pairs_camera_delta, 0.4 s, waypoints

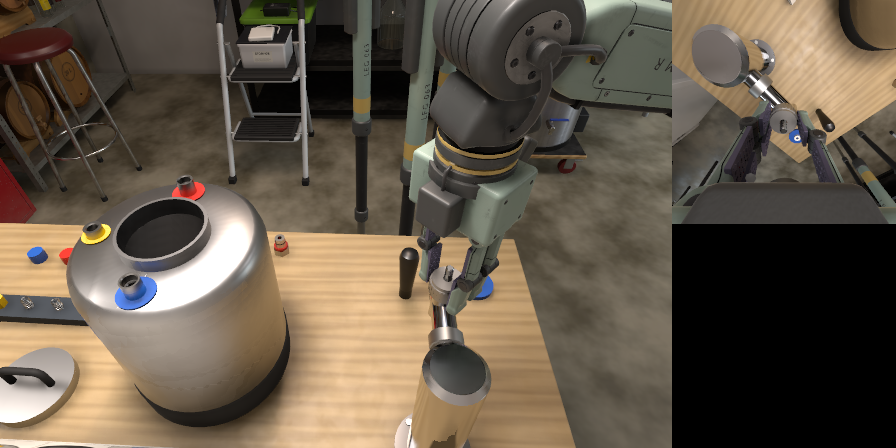R 114 55 439, 4 72 69, -66 -50 56, 33. Base. Camera 553, -4 -72 -69

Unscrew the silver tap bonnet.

position x=+1 y=+0 z=+0 rotation rx=-2.0 ry=-35.7 rz=-34.1 grip=-10 | base forward=+0 left=+0 turn_left=+0.0
